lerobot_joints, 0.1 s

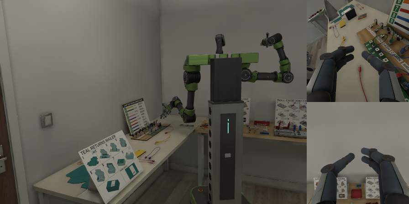R joints 92 78 125 105 -93 114, 300 -549 1601, 86 -50 -13, -49 -87 8, 15, tips 0 -16 145, 12 16 147, -12 15 147. L joints 10 5 108 129 100 -23, 376 452 939, -69 55 -48, 73 53 -43, 17, tips 0 18 146, 12 -17 146, -12 -17 147. Torso joints 604. Base. Camera -1972 689 1500, 98 -6 -17, -7 -100 -4
{"right_j1.pos": 92.0, "right_j2.pos": 78.3, "right_j3.pos": 124.6, "right_j4.pos": 104.5, "right_j5.pos": -93.4, "right_j6.pos": 113.8, "right_grip.pos": 12, "right_thumb_x.pos": 0.0, "right_thumb_y.pos": -16.4, "right_thumb_z.pos": 145.4, "right_index_x.pos": 11.5, "right_index_y.pos": 15.9, "right_index_z.pos": 146.7, "right_middle_x.pos": -11.5, "right_middle_y.pos": 15.4, "right_middle_z.pos": 146.6, "left_j1.pos": 10.1, "left_j2.pos": 5.4, "left_j3.pos": 107.9, "left_j4.pos": 129.1, "left_j5.pos": 100.4, "left_j6.pos": -23.3, "left_grip.pos": 14, "left_thumb_x.pos": 0.0, "left_thumb_y.pos": 17.7, "left_thumb_z.pos": 145.7, "left_index_x.pos": 11.5, "left_index_y.pos": -17.0, "left_index_z.pos": 146.3, "left_middle_x.pos": -11.5, "left_middle_y.pos": -16.6, "left_middle_z.pos": 146.7, "t1.pos": 603.9, "forward.pos": 0.0, "left.pos": 0.0, "turn_left.pos": 0.0}

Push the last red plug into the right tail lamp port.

{"right_j1.pos": 91.9, "right_j2.pos": 78.4, "right_j3.pos": 124.6, "right_j4.pos": 104.5, "right_j5.pos": -93.4, "right_j6.pos": 113.8, "right_grip.pos": 12, "right_thumb_x.pos": 0.0, "right_thumb_y.pos": -16.4, "right_thumb_z.pos": 145.4, "right_index_x.pos": 11.5, "right_index_y.pos": 15.9, "right_index_z.pos": 146.7, "right_middle_x.pos": -11.5, "right_middle_y.pos": 15.4, "right_middle_z.pos": 146.6, "left_j1.pos": 3.5, "left_j2.pos": -3.7, "left_j3.pos": 107.7, "left_j4.pos": 130.9, "left_j5.pos": 90.3, "left_j6.pos": -19.8, "left_grip.pos": 14, "left_thumb_x.pos": 0.0, "left_thumb_y.pos": 17.4, "left_thumb_z.pos": 145.2, "left_index_x.pos": 11.5, "left_index_y.pos": -17.7, "left_index_z.pos": 146.3, "left_middle_x.pos": -11.5, "left_middle_y.pos": -17.0, "left_middle_z.pos": 146.7, "t1.pos": 603.9, "forward.pos": 0.0, "left.pos": 0.0, "turn_left.pos": 0.0}
